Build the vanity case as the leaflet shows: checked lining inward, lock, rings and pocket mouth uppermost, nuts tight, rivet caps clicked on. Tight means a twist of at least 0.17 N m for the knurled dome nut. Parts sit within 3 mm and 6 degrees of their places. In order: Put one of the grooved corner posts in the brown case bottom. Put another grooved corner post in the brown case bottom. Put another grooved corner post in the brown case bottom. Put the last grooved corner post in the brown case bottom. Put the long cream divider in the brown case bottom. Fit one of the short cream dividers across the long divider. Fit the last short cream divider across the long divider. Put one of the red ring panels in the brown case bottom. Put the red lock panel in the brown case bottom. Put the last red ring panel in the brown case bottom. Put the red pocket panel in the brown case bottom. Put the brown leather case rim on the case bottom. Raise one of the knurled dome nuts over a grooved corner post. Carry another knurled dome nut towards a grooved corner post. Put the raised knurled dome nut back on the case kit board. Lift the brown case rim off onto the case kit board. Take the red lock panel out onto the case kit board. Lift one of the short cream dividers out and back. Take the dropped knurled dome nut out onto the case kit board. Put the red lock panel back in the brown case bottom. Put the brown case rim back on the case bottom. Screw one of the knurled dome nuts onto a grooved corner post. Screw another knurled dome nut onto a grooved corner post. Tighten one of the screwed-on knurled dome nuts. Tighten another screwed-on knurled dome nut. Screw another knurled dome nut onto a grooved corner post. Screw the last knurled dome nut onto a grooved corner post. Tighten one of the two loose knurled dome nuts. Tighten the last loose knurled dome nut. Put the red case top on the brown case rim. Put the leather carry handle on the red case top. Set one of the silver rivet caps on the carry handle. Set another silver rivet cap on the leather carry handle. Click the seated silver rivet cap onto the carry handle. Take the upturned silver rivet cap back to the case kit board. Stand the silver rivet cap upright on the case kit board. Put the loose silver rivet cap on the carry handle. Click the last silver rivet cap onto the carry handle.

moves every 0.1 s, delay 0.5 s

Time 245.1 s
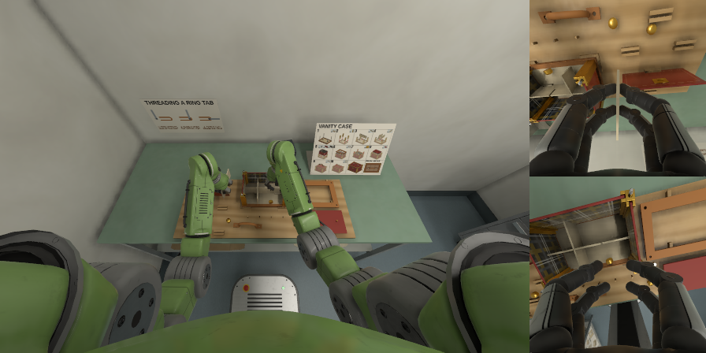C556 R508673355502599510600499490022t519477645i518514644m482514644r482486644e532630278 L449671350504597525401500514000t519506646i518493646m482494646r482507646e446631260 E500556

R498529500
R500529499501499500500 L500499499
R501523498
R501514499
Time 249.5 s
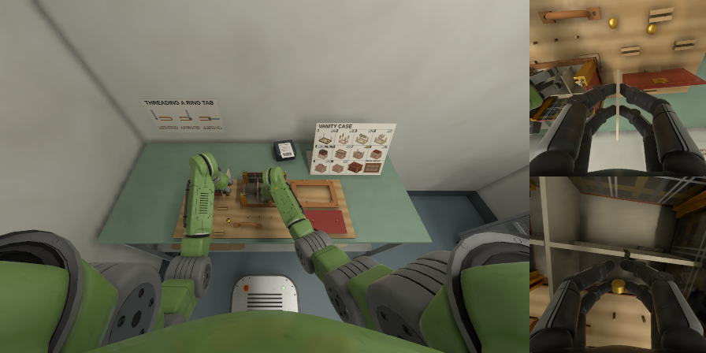C556 R503708356498599514599500515003t519491647i518510647m482519647r482482647e532636276 L449671350503597525401500514000t519507646i518493646m482494646r482507646e446631260 E500556

Rt500501499i500497499m500495499r500505499
Rr500504499
Ri500498499
hold
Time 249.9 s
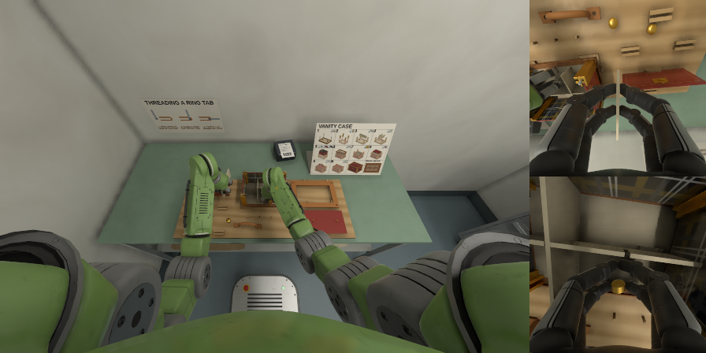C556 R503708356498599514599500515000t519494646i518507646m482518646r482483646e532636276 L449671350504597525401500514000t519507646i518493646m482494646r482507646e446631260 E500556

Rm500495498
hold
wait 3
Ri500497499 Li500539470m500536475r500466477
hold
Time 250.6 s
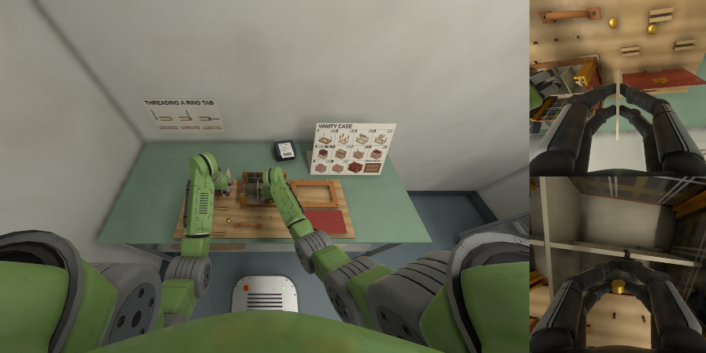C556 R503708356498599514599500515000t519493646i518507646m482518647r482483646e532636276 L449671350503597525401500514000t519507646i518493646m482494646r482507646e446631260 E500556

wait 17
R501492499
R501485498
R501484492501500500500
R502486485503501500500
R503491476504502501500
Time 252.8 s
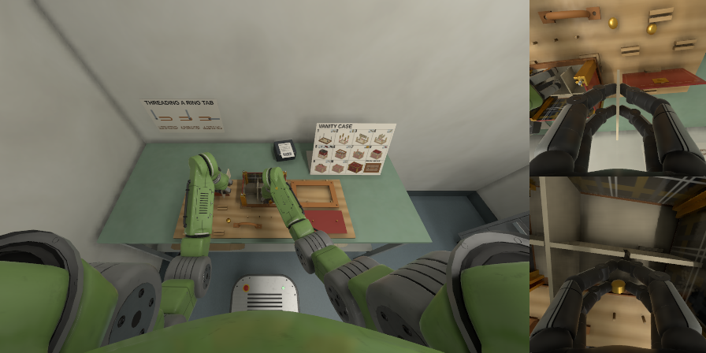C556 R503708356498599514599500515000t519493646i518507646m482518646r482483647e532636276 L449671350503597525401500514000t519507646i518494646m482494646r482507646e446631260 E500556

R504494471505502501500
R505496468506502501500
R505498468508504501500
R506499470513507501500
